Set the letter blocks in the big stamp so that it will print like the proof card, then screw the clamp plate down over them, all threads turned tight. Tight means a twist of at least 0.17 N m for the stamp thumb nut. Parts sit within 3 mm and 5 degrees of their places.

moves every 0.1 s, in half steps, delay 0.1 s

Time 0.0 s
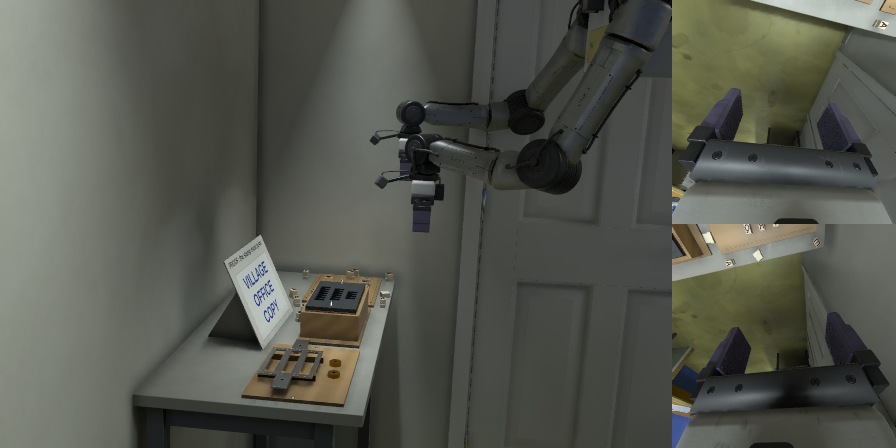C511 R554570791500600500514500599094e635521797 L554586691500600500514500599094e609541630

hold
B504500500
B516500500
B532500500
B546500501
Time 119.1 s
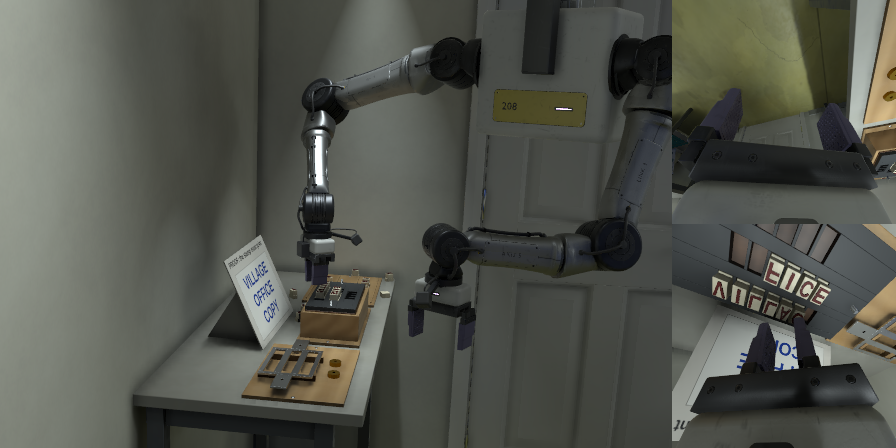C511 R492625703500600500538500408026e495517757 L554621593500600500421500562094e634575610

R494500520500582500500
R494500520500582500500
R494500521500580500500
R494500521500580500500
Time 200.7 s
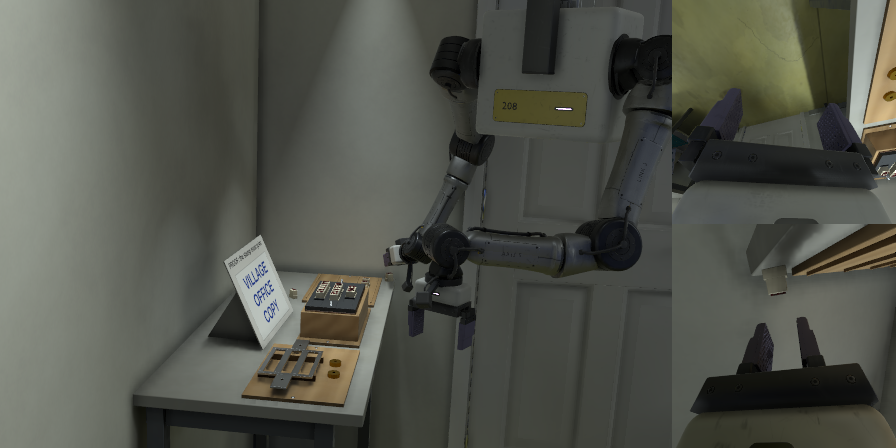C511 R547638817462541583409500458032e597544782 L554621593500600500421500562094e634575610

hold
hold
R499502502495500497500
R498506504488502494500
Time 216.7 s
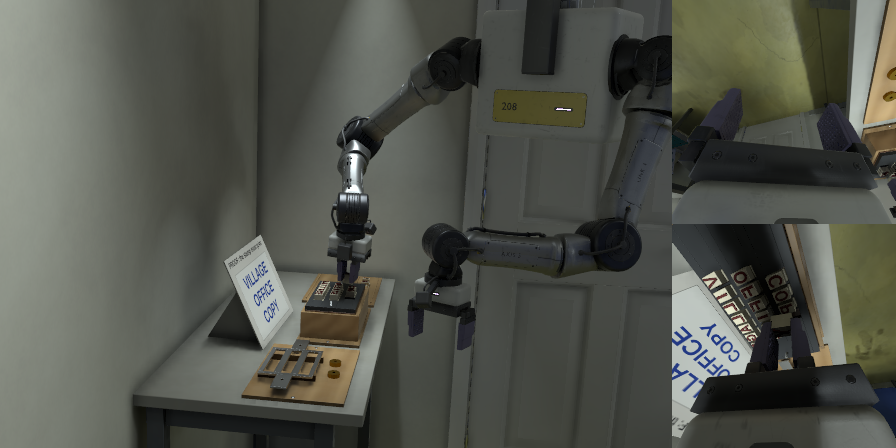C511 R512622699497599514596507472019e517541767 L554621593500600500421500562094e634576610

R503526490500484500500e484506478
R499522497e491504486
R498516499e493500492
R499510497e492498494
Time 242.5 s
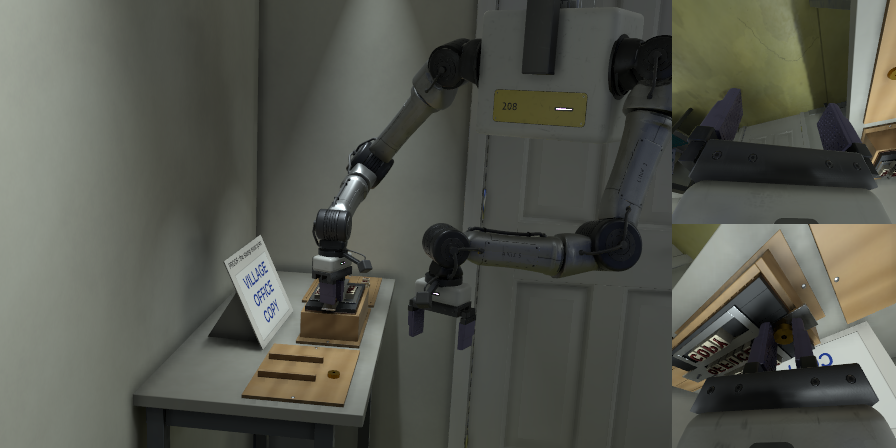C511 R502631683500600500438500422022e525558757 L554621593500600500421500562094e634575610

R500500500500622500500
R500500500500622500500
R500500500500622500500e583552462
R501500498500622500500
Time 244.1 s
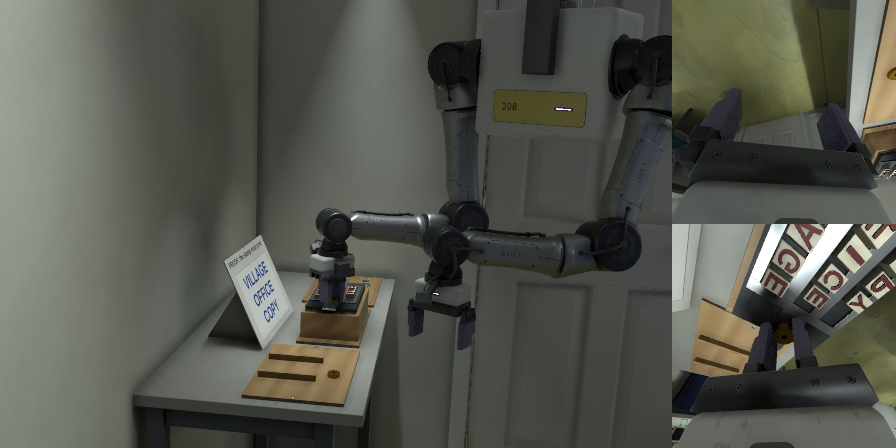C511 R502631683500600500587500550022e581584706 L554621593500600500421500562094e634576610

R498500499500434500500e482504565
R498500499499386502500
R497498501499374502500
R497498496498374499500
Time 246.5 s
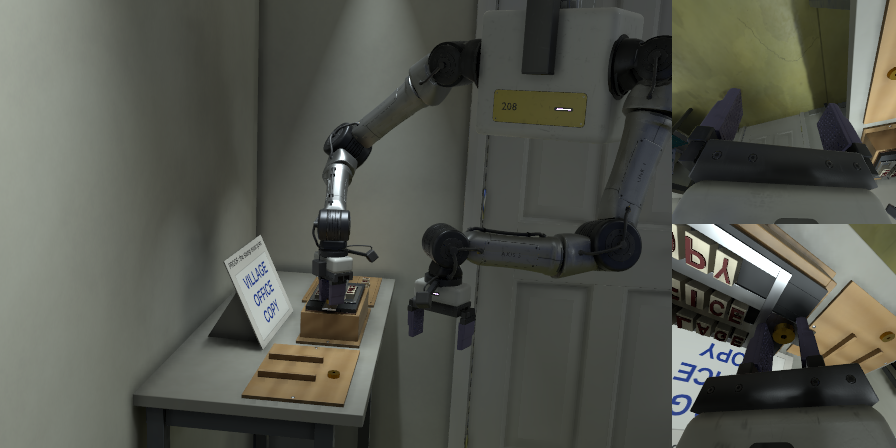C511 R502631683500600500563500423031e510546755 L554621593500600500421500562094e634576610

R498500499500394500469
R500500500500476500500e498498499
R500500500500566500500
R502502501501614498500
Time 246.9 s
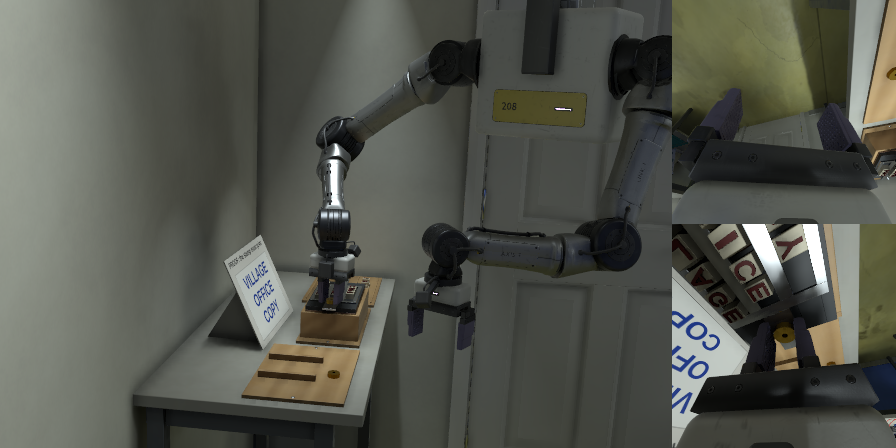C511 R502631683500600500590500456023e505542752 L554621593500600500421500562094e634576610

R500502500500624500500e537530512
R502502501500624500500
R502502501500624500500
R500502500500626500500e551540510
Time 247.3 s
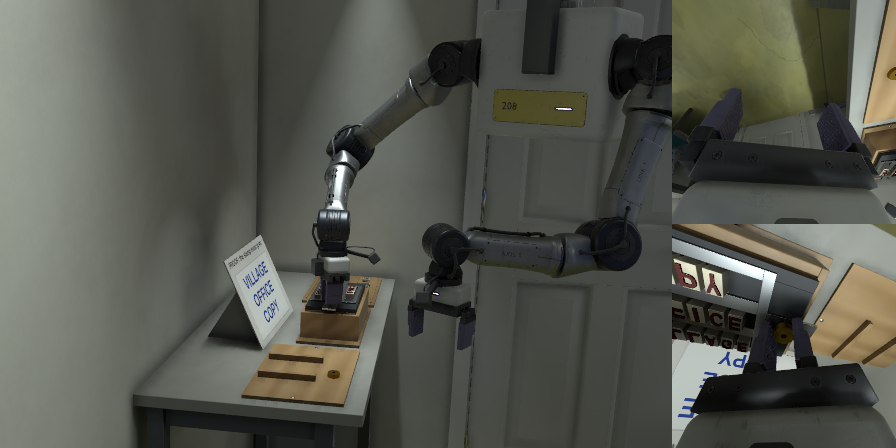C511 R502631683500600500524500403022e512547755 L554621593500600500421500562094e634575610

R501502498500624500500
R501502498500624500500
R501502498500624500500e568548499
R501502498500622500500
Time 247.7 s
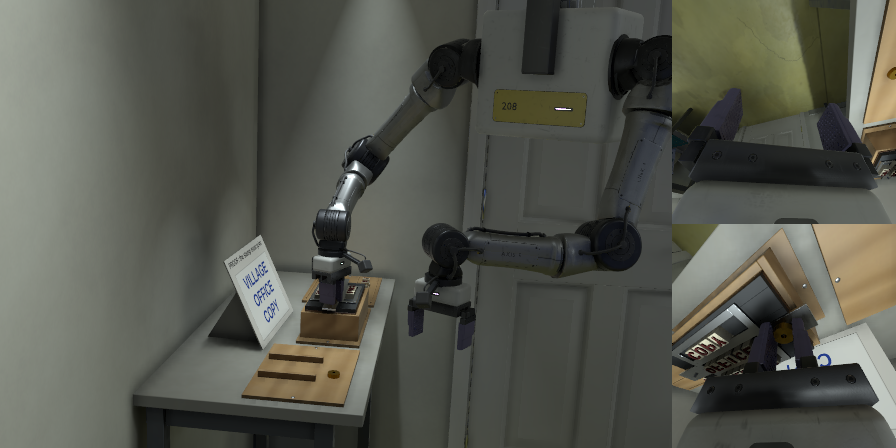C511 R502631683500600500440500420022e522555757 L554621593500600500421500562094e634575610

R501500498500624500500
R501500498500624500500e582554477
R501502498499624502500
R501502498499624502500
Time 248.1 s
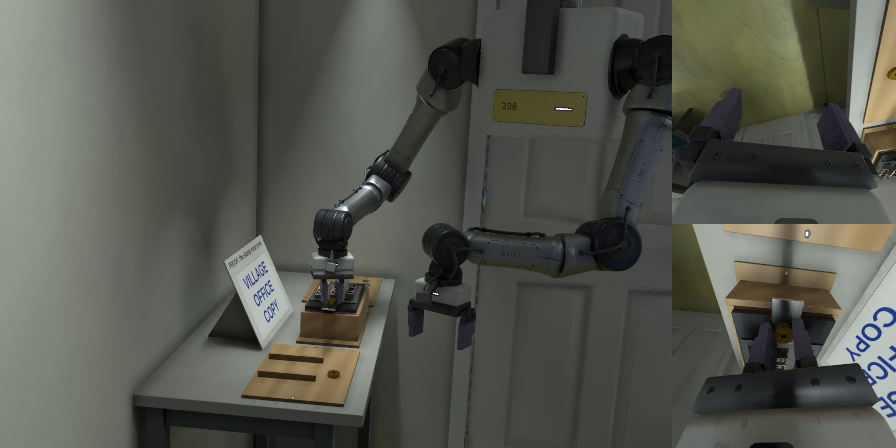C511 R502631683500600500400500496022e537566754 L554621593500600500421500562094e634575610

R499500497500624500500
R499500497500624500500
R499500497500622500500
R499500497499622502500e580538422
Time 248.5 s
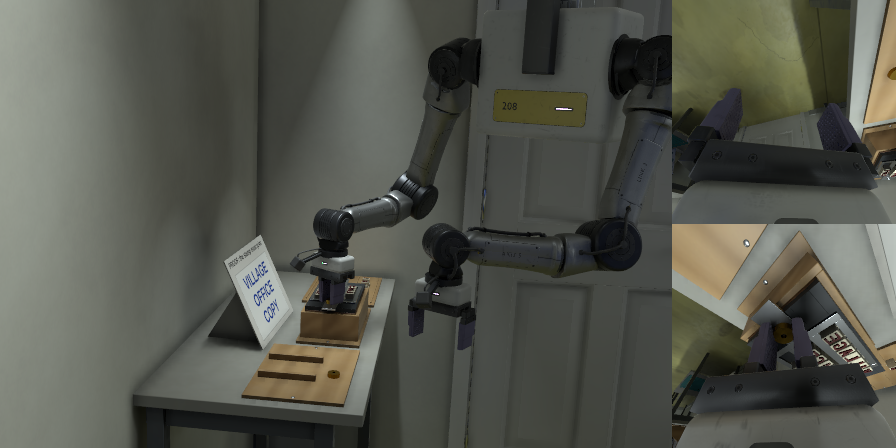C511 R502631683500600500434500575022e554576745 L554621593500600500421500562094e634575610

R499500497499624502500
R498500499500624500500
R498500499500624500500
R498500499499622502500
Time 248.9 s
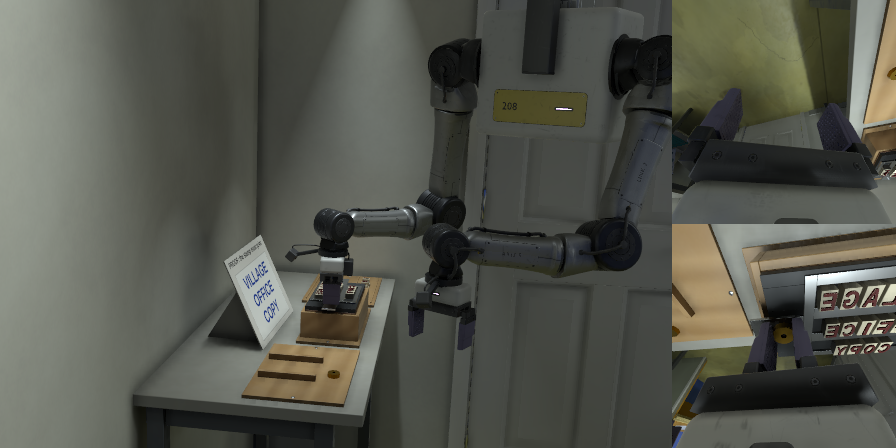C511 R502631683500600500516500599022e570582729 L554621593500600500421500562094e634575610

R498500499500622500500
R498500499500624500500
R498500499500616500510
R500502500500574500509
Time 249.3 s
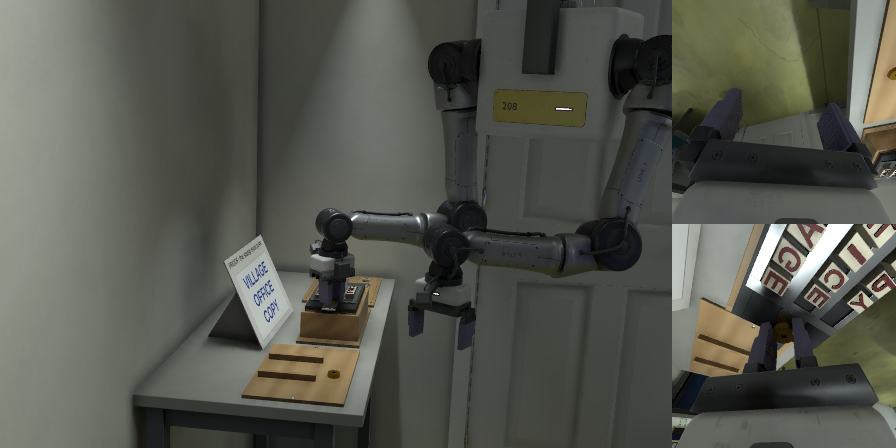C511 R502631683500600500587500550022e580584708 L554621593500600500421500562094e634575610

R500502500500528500500
hold
R498498499
hold
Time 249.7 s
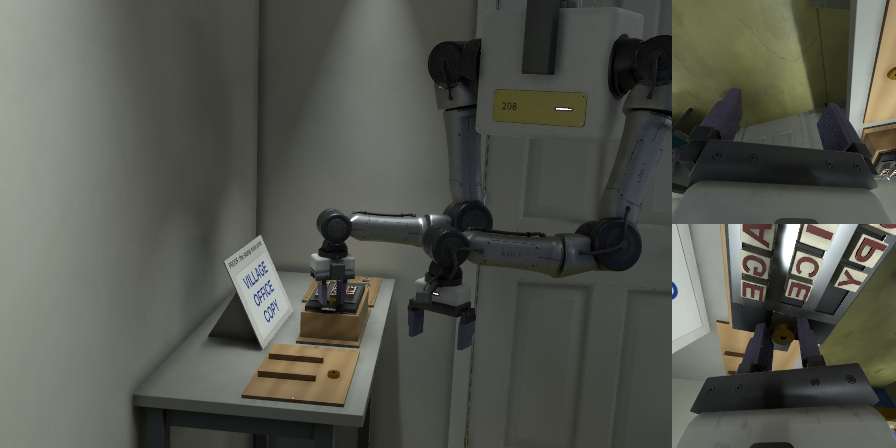C511 R502631683500600500596500530031e582583700 L554621593500600500421500562094e634575610

hold
hold
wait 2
R500500500500452500500e491504545
R500500500500404500500
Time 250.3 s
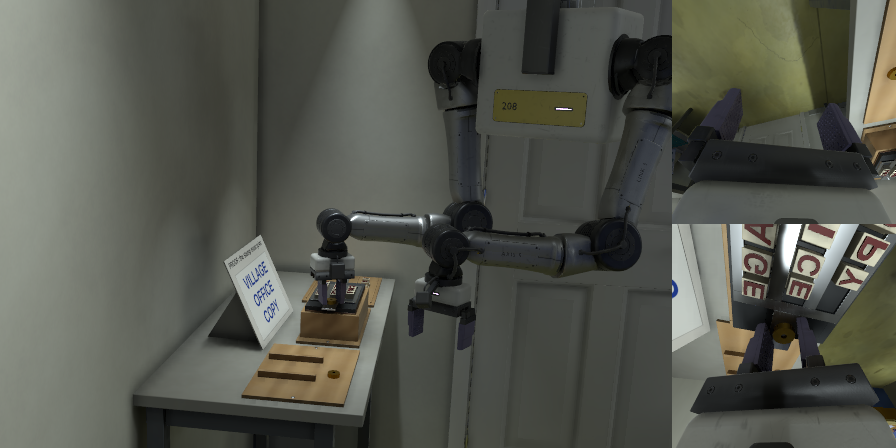C511 R502631683500600500595500532031e582583700 L554621593500600500421500562094e634575610

R500500504500380500500
R499500502500378500500
R501500498500378500500
R500500500498378499500e444486600
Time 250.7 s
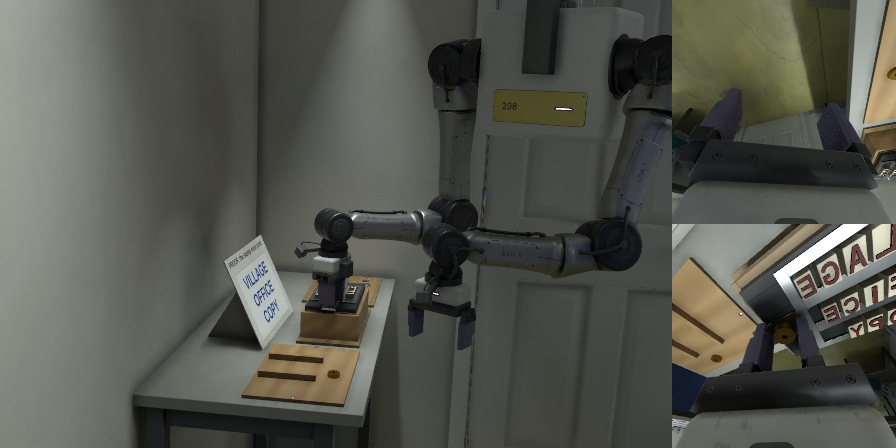C511 R502631683500600501539500592031e576584718 L554621593500600500421500562094e634575610

R500500500498378499500
R499500502498380499500
R500500500500380500500
R500500500500378500500
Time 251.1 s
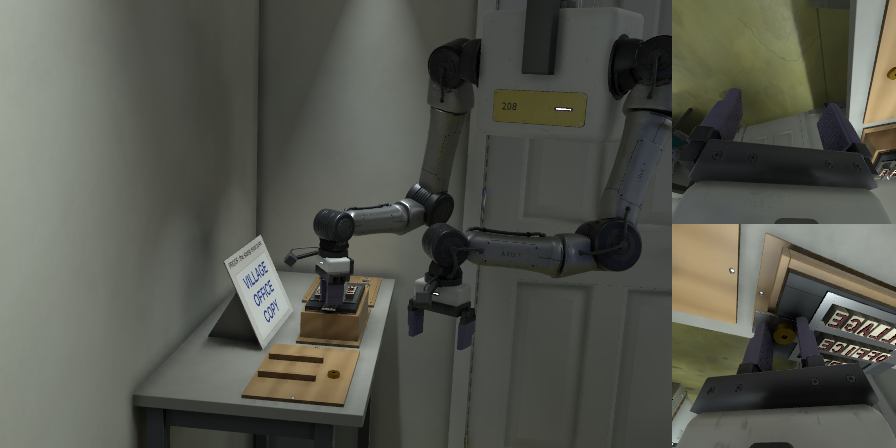C511 R502631683500600500455500589031e564580737 L554621593500600500421500562094e634575610

R500500500498378499500
R500498500498380499500
R500500500500380500500
R500500500500378500500e421452536
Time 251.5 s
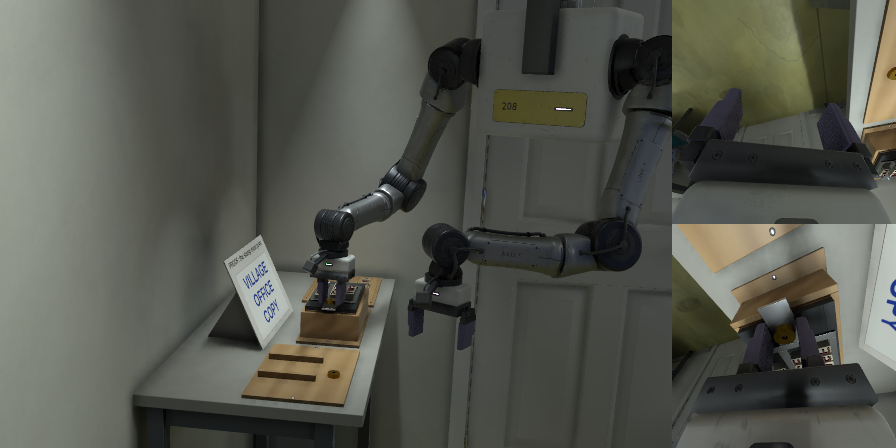C511 R502631683499600500403499523031e547572750 L554621593500600500421500562094e634575610

R498500499501380498500
R498498499501380498500
R498498499498380499500
R500500500498380499500e437454508
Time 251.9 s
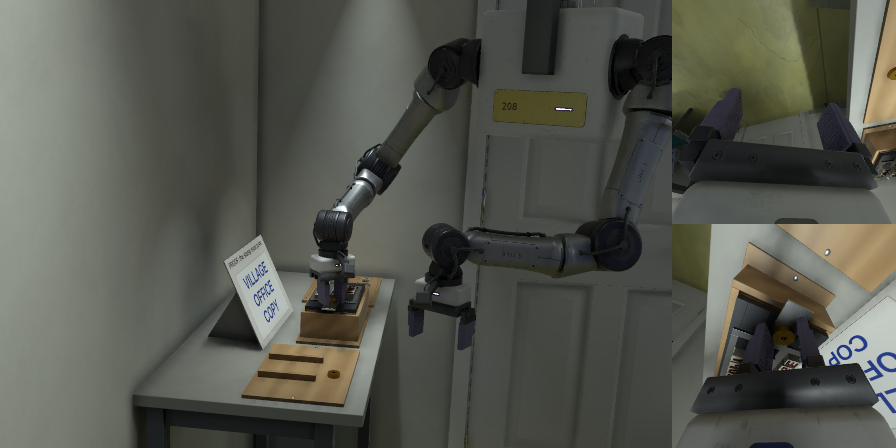C511 R502631683500600501420500440031e530561756 L554621593500600500421500562094e634576610

R500500500500380500500
R500500500500396500469
R500498500500478500500
R500500500498566499500e535526502
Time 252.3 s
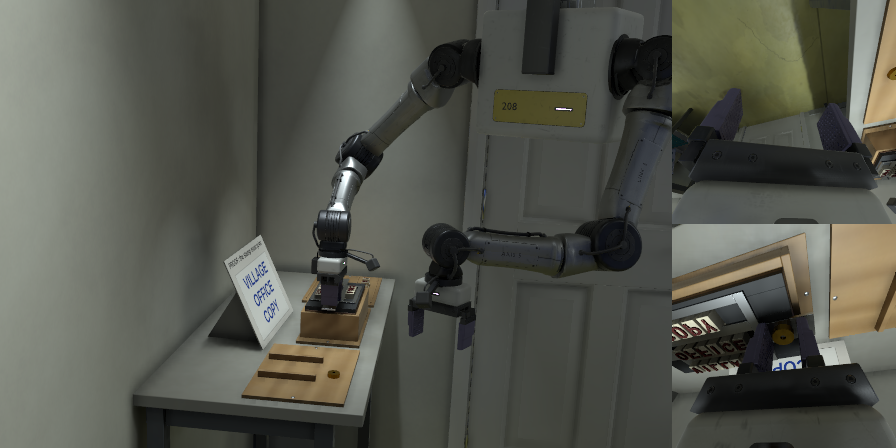C511 R502631683499600500483500401031e518552756 L554621593500600500421500562094e634576610

R504502500498614499500
R502502501500622500500
R498500499502622501500e571550489
R498500499500622500500
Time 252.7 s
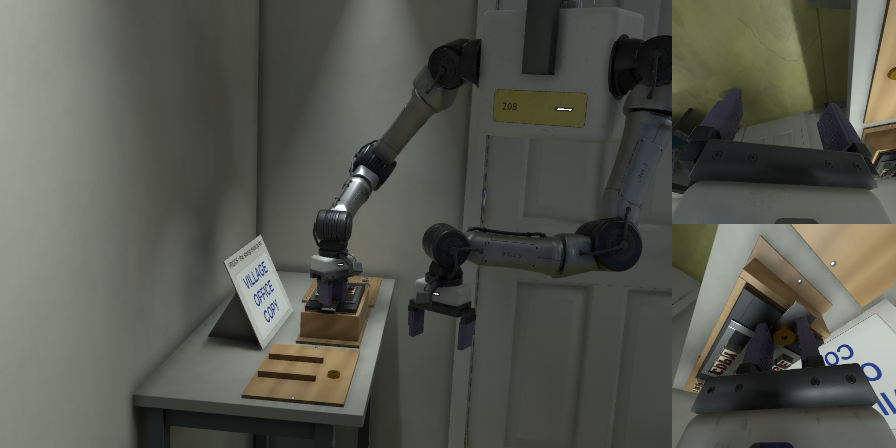C511 R502631683500600500419500442031e527559757 L554621593500600500421500562094e634576610

R502500501500624500500
R500500500500622500500e583552466
R500500500500622500500
R500500500500624500500
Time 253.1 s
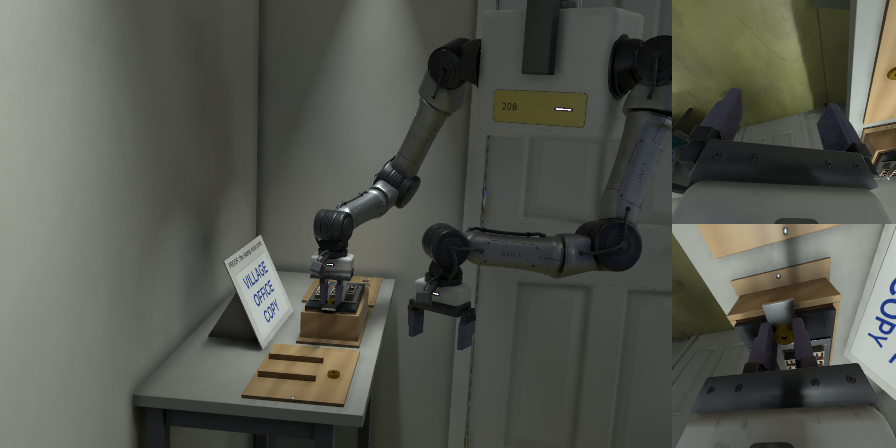C511 R502631683500600499404500526022e543570752 L554621593500600500421500562094e634576610

R500500500500624500500
R500500500500622500500
R500500500500622500500
R501500498500622500500
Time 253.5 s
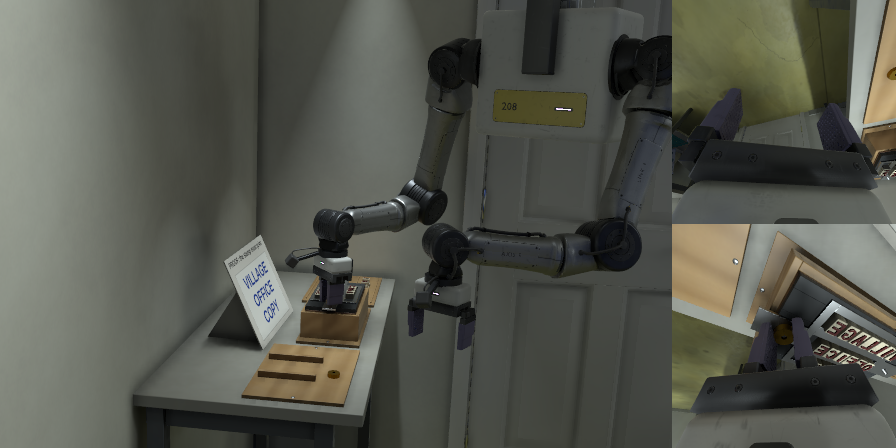C511 R502631683500600500460500592022e560578741 L554621593500600500421500562094e634576610

R501500498500622500500
R501500498500624500500
R501500498500624500500
R501500498498622499500
